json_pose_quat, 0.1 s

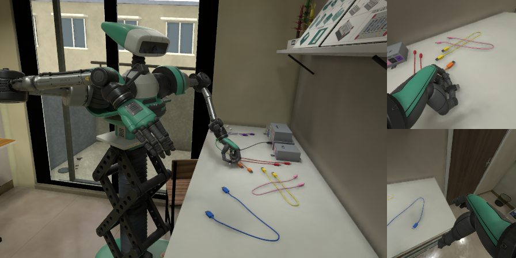R 416 -336 321, 15 44 -88, 94 -34 -1, 96, tips 15 -12 123, 21 106 124, 4 106 125, -13 107 122, -28 104 102. L 375 294 19, 14 -40 -91, -95 -32 -1, 4, tips 18 -33 106, 18 -60 108, 6 -44 66, -10 -42 59, -22 -41 53. Base. Camera 851 -860 568, -50 81 -29, 84 54 5
{"right": {"position": [0.416, -0.336, 0.321], "rotation": [0.141, -0.794, -0.558, -0.196], "gripper": 0.096, "thumb": [0.015, -0.012, 0.123], "index": [0.021, 0.106, 0.124], "middle": [0.004, 0.106, 0.125], "ring": [-0.013, 0.107, 0.122], "little": [-0.028, 0.104, 0.102]}, "left": {"position": [0.375, 0.294, 0.019], "rotation": [0.124, 0.794, -0.569, 0.178], "gripper": 0.004, "thumb": [0.018, -0.033, 0.106], "index": [0.018, -0.060, 0.108], "middle": [0.006, -0.044, 0.066], "ring": [-0.010, -0.042, 0.059], "little": [-0.022, -0.041, 0.053]}, "base": [0.000, 0.000, 0.000]}

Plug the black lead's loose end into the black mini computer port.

{"left": {"position": [0.371, 0.293, 0.025], "rotation": [0.125, 0.793, -0.569, 0.178], "gripper": 0.001, "thumb": [0.018, -0.034, 0.105], "index": [0.018, -0.056, 0.106], "middle": [0.006, -0.043, 0.068], "ring": [-0.010, -0.041, 0.061], "little": [-0.021, -0.040, 0.055]}}
